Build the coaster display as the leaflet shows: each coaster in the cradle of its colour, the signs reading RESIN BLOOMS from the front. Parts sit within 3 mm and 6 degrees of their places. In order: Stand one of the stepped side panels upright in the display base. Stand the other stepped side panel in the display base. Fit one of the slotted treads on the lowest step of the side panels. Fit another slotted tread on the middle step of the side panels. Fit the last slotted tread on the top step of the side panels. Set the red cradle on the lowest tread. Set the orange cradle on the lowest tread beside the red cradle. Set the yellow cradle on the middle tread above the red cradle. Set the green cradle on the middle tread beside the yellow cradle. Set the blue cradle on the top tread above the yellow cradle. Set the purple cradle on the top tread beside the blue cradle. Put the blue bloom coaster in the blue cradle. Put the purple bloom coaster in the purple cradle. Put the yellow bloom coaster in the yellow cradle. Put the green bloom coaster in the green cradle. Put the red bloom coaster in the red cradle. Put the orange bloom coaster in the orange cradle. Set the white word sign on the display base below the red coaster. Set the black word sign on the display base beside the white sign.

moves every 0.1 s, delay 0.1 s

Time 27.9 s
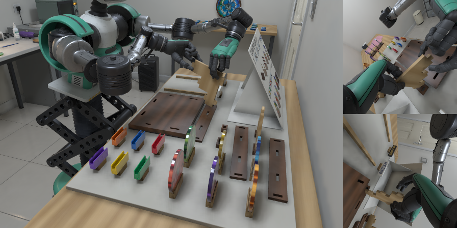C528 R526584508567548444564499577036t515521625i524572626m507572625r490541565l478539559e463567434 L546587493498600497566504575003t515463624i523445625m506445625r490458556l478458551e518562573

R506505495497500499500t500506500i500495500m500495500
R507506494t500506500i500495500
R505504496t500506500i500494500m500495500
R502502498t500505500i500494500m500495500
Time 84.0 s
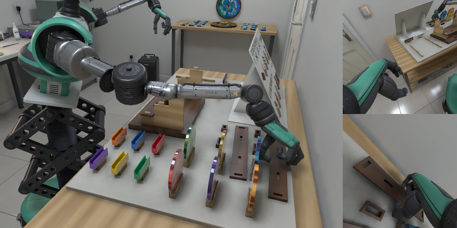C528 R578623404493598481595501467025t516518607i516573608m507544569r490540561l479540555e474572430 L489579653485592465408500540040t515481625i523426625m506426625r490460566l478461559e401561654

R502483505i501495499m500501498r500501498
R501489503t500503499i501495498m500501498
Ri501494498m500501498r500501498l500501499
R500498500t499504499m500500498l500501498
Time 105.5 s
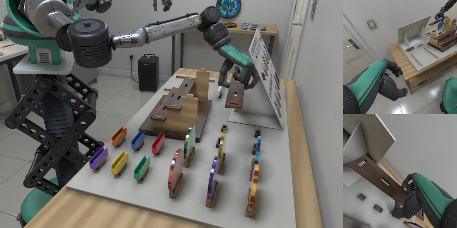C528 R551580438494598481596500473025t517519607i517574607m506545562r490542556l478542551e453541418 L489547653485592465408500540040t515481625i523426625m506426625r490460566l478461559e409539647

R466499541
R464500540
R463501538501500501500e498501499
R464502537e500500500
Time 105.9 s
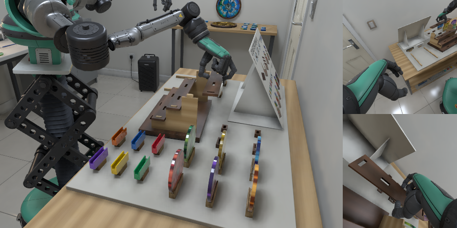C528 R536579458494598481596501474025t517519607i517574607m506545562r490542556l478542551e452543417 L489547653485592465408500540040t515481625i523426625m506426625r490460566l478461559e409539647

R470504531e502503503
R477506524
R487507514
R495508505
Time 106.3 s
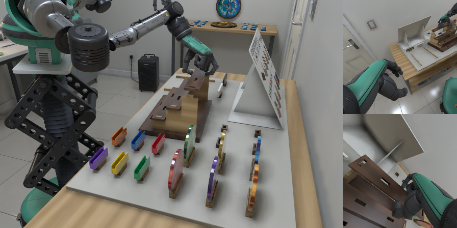C528 R525581470494598482596501474025t517519607i517574607m506545562r490542556l478542551e452544418 L489547653485592465408500540040t515481625i523426625m506426625r490460566l478461559e409539647

R500506500
hold
R500501500501500500500
hold
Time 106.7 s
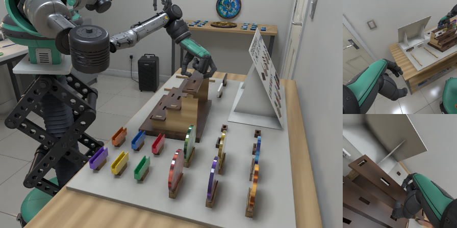C528 R525583471493598482596502474025t517519607i517574607m506545562r490542556l478542551e452545419 L489547652485592465408500540040t515481625i523426625m506426625r490460566l478461559e409539647

hold
hold
hold
R500501500501501500500
R501502500
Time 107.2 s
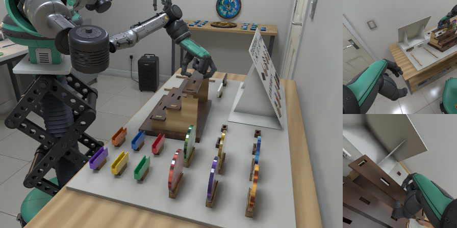C528 R525584471493598482596502474025t517519607i517574607m506545562r490542556l478542551e452545418 L489547653485592465408500540040t515481625i523426625m506426625r490460566l478461559e409539647

R500503500
R500503500
hold
R500502500
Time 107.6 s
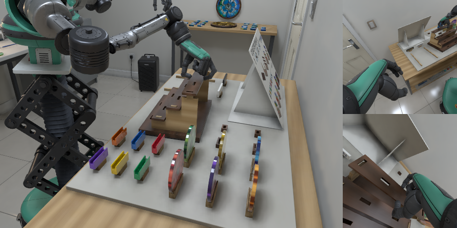C528 R525585471493598483596502473025t517519607i517574607m506545562r490542556l478542551e452545418 L489547653485592465408500540040t515481625i523426625m506426625r490460566l478461559e409539647

R500503500
R500504500
R499504500
R499504500
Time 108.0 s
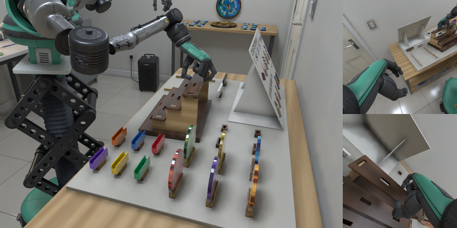C528 R525586471493598483596502473025t517519607i517574607m506545562r490542556l478542551e452546418 L489547653485592465408500540040t515481625i523426625m506426625r490460566l478461559e409539647

R500505500
R500504500
hold
hold
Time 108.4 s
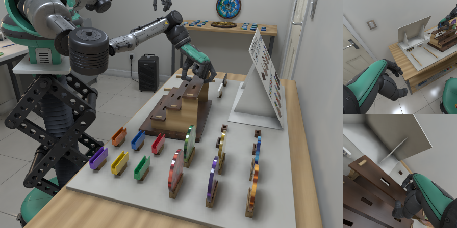C528 R525588471493598483596502473025t516520606i516574607m506545562r490542556l478542551e451546418 L489547653485592465408500540040t515481625i523426625m506426625r490460566l478461559e409539647

hold
R500500500t500503499i501497499
Rt500500501i500499500
R500499500t499499500i500501500
Rt498498500i499502500
Rt498498500
R500499500t500497502i500503500
R500494500t500496503i499503502m500500501
R500487500t501497502m500499505r500498503l500500503
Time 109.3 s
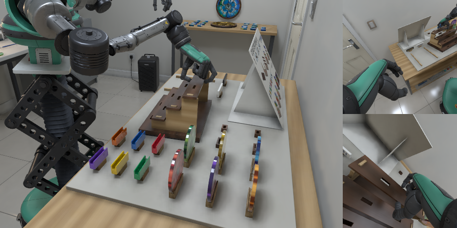C528 R525588471493598483596502473030t515516608i516577607m506545562r490542556l478542551e452546418 L489547653485592465408500540040t515481625i523426625m506426625r490460566l478461559e409539647

R501480504500498500500m500499506r500498506l501498505
R502477507500495500500i500501501m500500506r500499505l500499503
R502482508500490500500m500500506r500500503l501498505
R502489507500484500500m500500505r500500502
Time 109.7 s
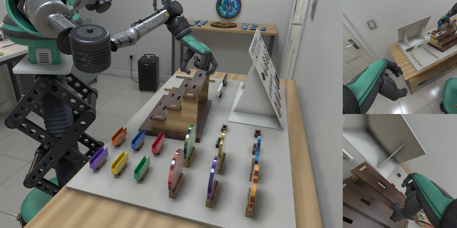C528 R526580473494598483597502477033t516514609i515580610m506544569r490540561l478540555e453545419 L489547653485592465408500540040t515481625i523426625m506426625r490460566l478461559e409539647

R501494506500481500500m500499504r500500502
R501496505500480500500r500500502l500500502
R501496506500480499500r500500502
R501497506501480499500m500500501r500500502l500500501
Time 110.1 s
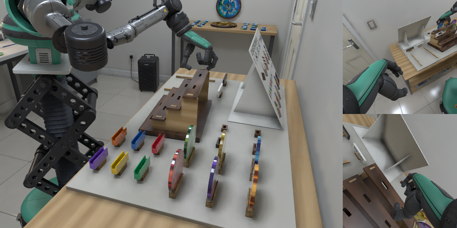C528 R527577475499598482600502504032t516514609i516580610m506543574r490540564l479539559e451543417 L489547652485592465408500540040t515481625i523426625m506426625r490460566l478461559e409539647

R502497506501480500500r500500502
R502497506500481500500
R502496507500481499500
R501497507500480499500
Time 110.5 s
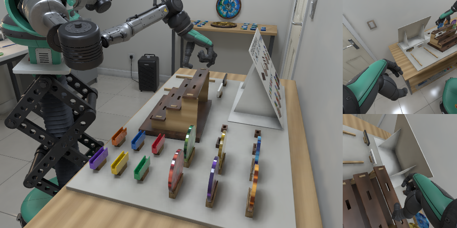C528 R528576478505598482595501531032t516514609i516580610m506543574r490540566l479539560e449541414 L489547653485592465408500540040t515481625i523426625m506426625r490460566l478461559e409539647

R501497507501480500500e497494496
R502497506501481500500
R502497506500481500500
R502498507500481500500
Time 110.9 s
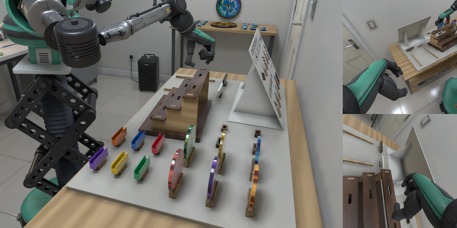C528 R529575481510598484582501557032t516514609i516580610m506543574r490540566l479539560e448540413 L489547653485592465408500540040t515481625i523426625m506426625r490460566l478461559e409539647

R503496509500483500500
R503496510501487499500
R502497507501492499500
R501499503500497500500
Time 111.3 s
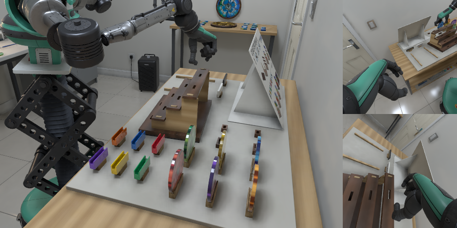C528 R530574484514598487568500573032t516514609i516580610m506543574r490540566l479539560e449540414 L489547653485592465408500540040t515481625i523426625m506426625r490460566l478461559e409539647

hold
hold
hold
B500501494
B501503482
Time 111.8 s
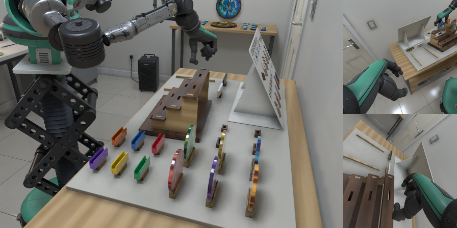C528 R531573485513598487567501574032t516514609i516580610m506543574r490540566l479539560e450540415 L489547653485592465408500540040t515481625i523426625m506426625r490460566l478461559e409539647

B502504468
B503506456
B503508446
B504509436
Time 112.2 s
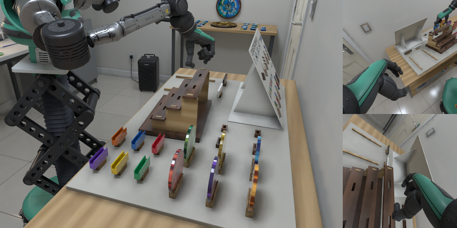C528 R526573473512598486574501567032t516514609i516580610m506543574r490540566l479539560e441540412 L502547644481592467413500549040t515481625i523426625m506426625r490460566l478461559e419539646

B504510428
B505510423
B505511420
B505511419
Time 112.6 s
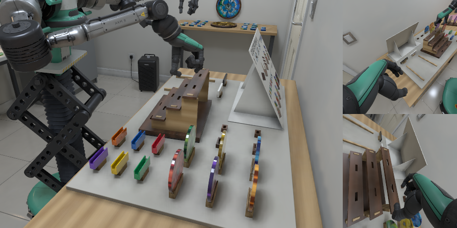C528 R514573449509598484587500550032t516514609i516580610m506543574r490540566l479539560e419540407 L525547622475592471425500566040t515481625i523426625m506426625r490460566l478461559e444539642

B504511420
B504510424
B504510430
B504509438
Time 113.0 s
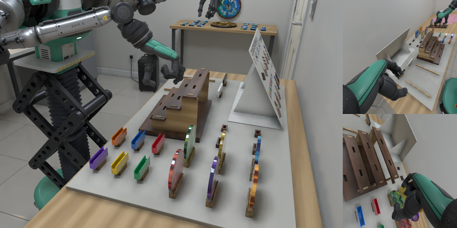C528 R498573429505598482595501532032t516514609i516580610m506543574r490540566l479539560e393540407 L543547597470592477439500580040t515481625i523426625m506426625r490460566l478461559e470539630

B503507447
B503505459
B502504472
R499499500 B501502485
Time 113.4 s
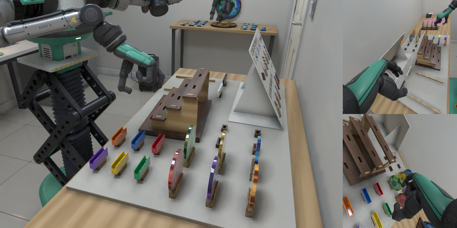C528 R482574416503598482599500516032t516514609i516580610m506543574r490540566l479539560e376540411 L554547573466592482454500589040t515481625i523426625m506426625r490460566l478461559e487539619

hold
hold
hold
hold
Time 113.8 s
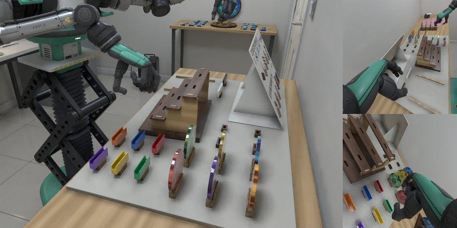C528 R480573414502598482599500514032t516514609i516580610m506543574r490540566l479539560e373540412 L554547570466592483455500589040t515481625i523426625m506426625r490460566l478461559e489539617

hold
Rt500499501i500501502
Rt501495508i499507510
Rt502487514i499517514
Rt501479513i500522511
Rt498480506i501517504
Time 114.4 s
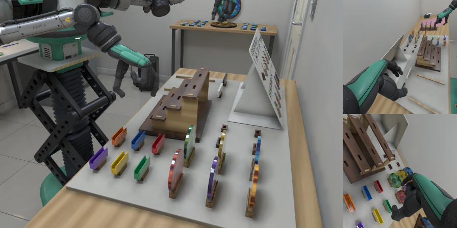C528 R480573414502598481599501514048t517505620i514593623m506543574r490540566l479539560e373540412 L555547570466592483455500589040t515481625i523426625m506426625r490460566l478461559e489539617

Rt499487500
Rt498494499
hold
hold
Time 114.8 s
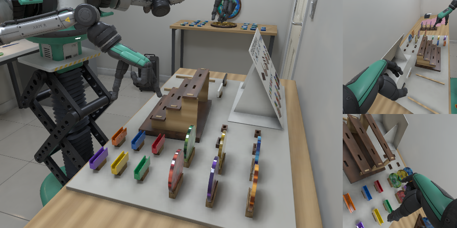C528 R480573414502598481599501514072t515488623i515606624m506543574r490540566l479539560e373540412 L555547570466592483455500589040t515481625i523426625m506426625r490460566l478461559e489539617

hold
R504508503500496500500
R508516505500492500500
R509519506500486500500
R507516505500482499500
R506515504500480499500
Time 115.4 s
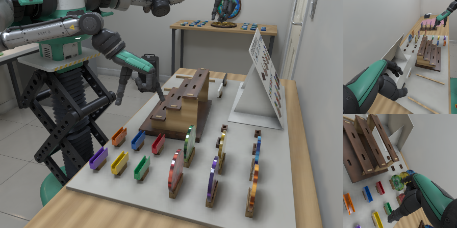C528 R483578416504598482597501525072t515488623i515606624m506543574r490540566l479539560e375543412 L555547570466592483455500589040t515481625i523426625m506426625r490460566l478461559e489539617

R505514504500480499500
R506514504500480500500
R506515504500480500500
R506515504500479500500
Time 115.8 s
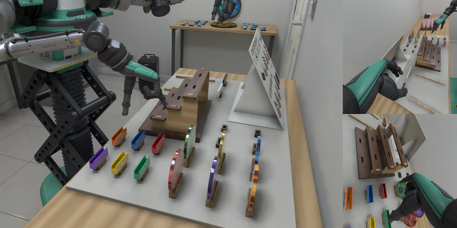C528 R485585418510598484586500551072t515488623i515606624m506543574r490540566l479539560e378546413 L554547570466592483455500589040t515481625i523426625m506426625r490460566l478461559e489539617

R505515503500479499500
R505514503500480499500
R505515503499480499500
R506514503499479500500
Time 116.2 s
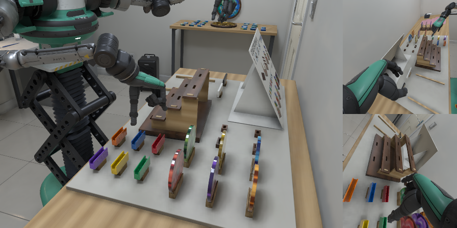C528 R488591419515598487568499574072t515488623i515606624m506543574r490540566l479539560e385549415 L555547570466592483455500589040t515481625i523426625m506426625r490460566l478461559e489539617

R506515503500479500500
R506515504500480500500
R506516503499481499500
R507521504499487499500
